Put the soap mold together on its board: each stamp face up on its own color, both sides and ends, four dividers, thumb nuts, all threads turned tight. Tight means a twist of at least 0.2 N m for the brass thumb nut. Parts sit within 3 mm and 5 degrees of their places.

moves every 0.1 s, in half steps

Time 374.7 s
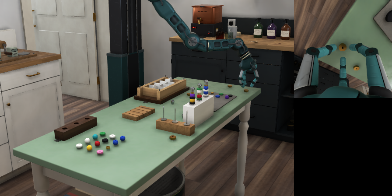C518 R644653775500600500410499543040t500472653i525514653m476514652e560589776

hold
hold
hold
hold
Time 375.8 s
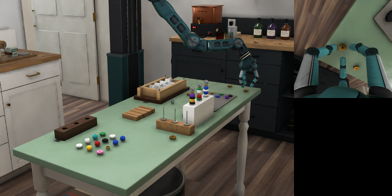C518 R644653775500600500410499543040t500472653i525514653m476514652e560589776

R496508501
R496516501
R496522501
R496524501499502498500
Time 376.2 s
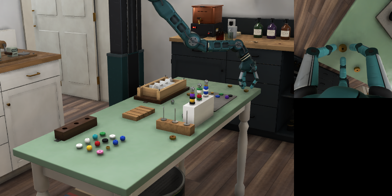C518 R644656776499600500410499543040t500472653i525514653m476514652e560588776

R494522500
R493518498t500503500i497498500m502499500
R495512497t500505500i495497500m504498500
R495508497t500505500
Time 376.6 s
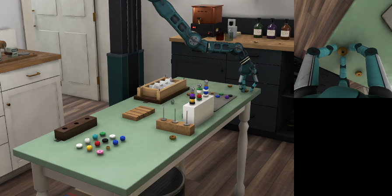C518 R644661776500600500410500544036t500474653i523513653m477513652e562587776

Rt500505500i495497500m504498500
R492498497t500505500i495497500m504498500
Rt500505500i495497500m504498500
Rt500505500i495497499m504498500
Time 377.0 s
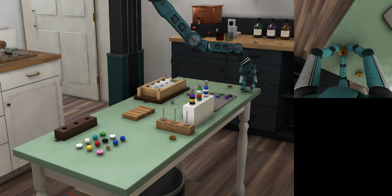C518 R644661776500600500410500544025t500480653i517510653m481511652e562587776

Rt500501500i498499499m501500500
Rt500504498i494497497m505497498
Rt500507496i490494495m509495495
Rt500509496i488493494m511493494
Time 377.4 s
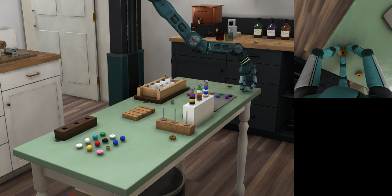C518 R644661776500600500410500544022t500481652i516509653m482510652e561587776

R495496497
R495484497
R495468497
R495452497i488493494
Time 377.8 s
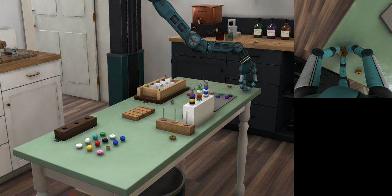C518 R644659776500600500410500544021t500482652i516509653m483510652e561588776

R497438497
R497438497
R496448498
R496464498
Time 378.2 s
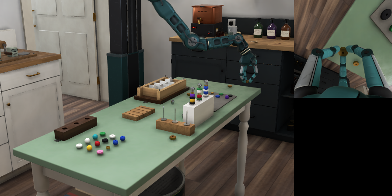C518 R644646776500600500410500544021t500482652i516509653m483510652e559589776

R496476498
R497488497
hold
hold
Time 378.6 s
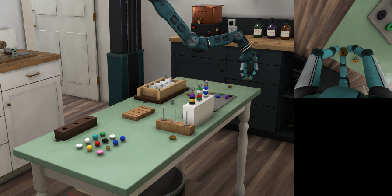C518 R644643776500600500410500544021t500482652i516509653m483510652e560589776

R496500498
hold
B495500494
B486500484
R493498498 B476501471
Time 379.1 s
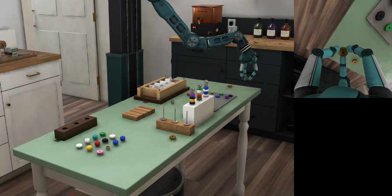C518 R643643774500600500411500546021t500482652i516509653m483510652e557589776

R490494501 B467501460
R489494500 B459502451
R491498497 B452502443
R493500493 B446503435
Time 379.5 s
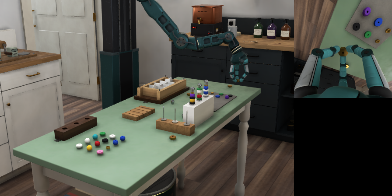C518 R628643765500600500417500556021t500482652i516509653m483510652e542589777

B442504430
B438505423
B436505422
R508508498 B436505424
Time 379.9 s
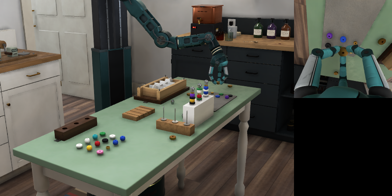C518 R594641750501600500434501575021t500482652i516509653m483510652e519588782

R514510498 B437505426
B440505429
B444504435
R501502504 B449503442
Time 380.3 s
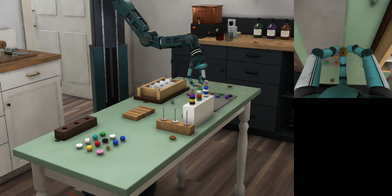C518 R568643744500600500450500587021t500482652i516509653m483510652e499587793

Rm510495496 B455503449
B463502457
B473502469
R512514487 B482501480
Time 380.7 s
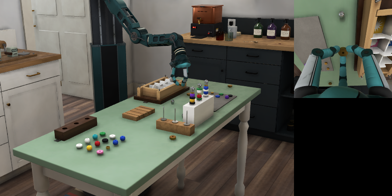C518 R545642746500600500465501594021t500482652i516509653m483510652e488585800

R507508493 B492501491
R500502498
hold
hold
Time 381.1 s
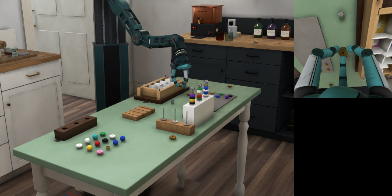C518 R546643746499600500466500594021t500482652i516509653m483510652e486587803

hold
hold
hold
hold
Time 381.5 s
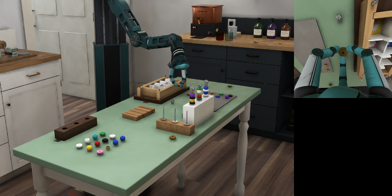C518 R543642746500600500466500594021t500482652i516509653m483510652e483589804

hold
hold
R487498493 B500500500
R463488489500498500500
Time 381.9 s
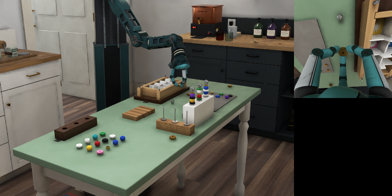C518 R544643745500600500466500594021t500482652i516509653m483510652e483589804

R437480482500496500500
R422478475500496498500
R412484468502496500500
R415492466502494500500
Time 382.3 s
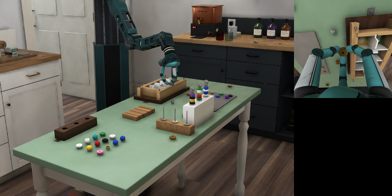C518 R528638740500600500463500593021t500482652i516509653m483510652e474593804

R428502470m510496495
R444510479500496500500m510496495
R461514487m510496495
R476516494m510496496
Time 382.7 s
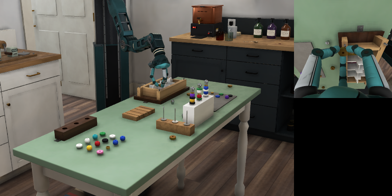C518 R517639735500600500460500592021t500482652i516509653m483510652e468596803

R490510497m510496496
R496504498m510496496
R498502498m510496496
Rm510496496
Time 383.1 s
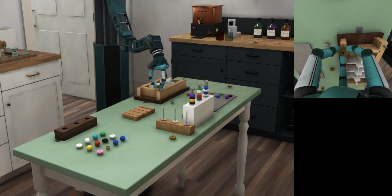C518 R515641735500600500460500592021t500482652i516509653m483510652e467596803

Rm510496496
Rm510496496
Rm510496496
R498500498m510496496
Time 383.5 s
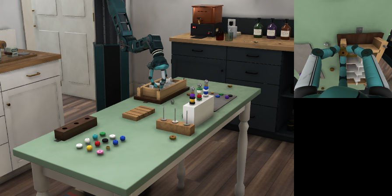C518 R515641735500600500460500592021t500482652i516509653m483510652e467596803

Rm511496496
Rm511496496
Rm511496495
Rm511496495
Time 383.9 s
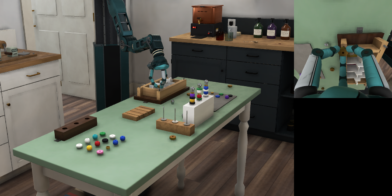C518 R516641734500600500460500592021t500482652i516509653m483510652e467596803

Rm511496495
Rm510496495
Rm510496495
Rm510496495
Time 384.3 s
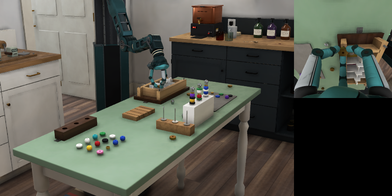C518 R516641734500600500460500592021t500482652i516509653m483510652e467596803

Rm510496496
Rm510496496
Rm510496496
R496504500m511496496
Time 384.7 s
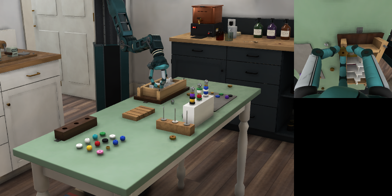C518 R516641734500600500460500592021t500482652i516509653m483510652e467596803

R494506501m511496496
R492510501m511496495
R494512499m511496495
R496512500m511496495
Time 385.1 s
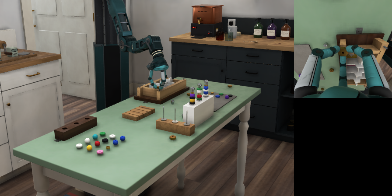C518 R515642735500600500460500592021t500482652i516509653m483510652e467596804

R496512500m510496495
R496512500m510496495
R496512500m510496495
R498510500m510496496
